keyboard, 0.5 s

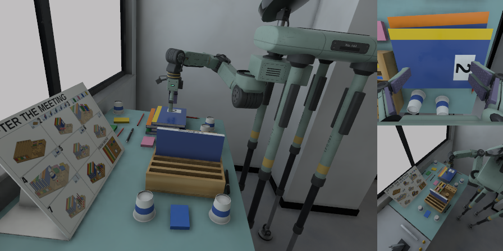R -47 382 1053, 0 100 0, 1 0 100, 115. Base. Camera 1269, 4 41 91, 99 -10 0

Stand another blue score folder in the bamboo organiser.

> a1 f33 s1
